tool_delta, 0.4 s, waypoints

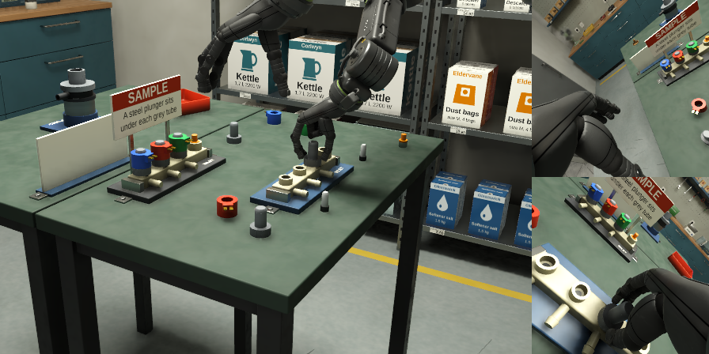R 96 391 1094, 0 100 0, -88 0 48, 30, tips 8 18 104, 21 60 105, 5 61 105, -8 34 47, -18 35 43. L -21 186 774, 0 100 0, 96 0 -29, 81, tips 13 10 103, 18 -89 104, 3 -90 105, -11 -90 102, -24 -88 86. Base. Camera 447, 1 37 93, 100 -2 0

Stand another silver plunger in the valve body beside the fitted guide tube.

R458488482500500479513t504493500i499507500m500506500r500500507l500499504 L499500500500500500500 B500500500
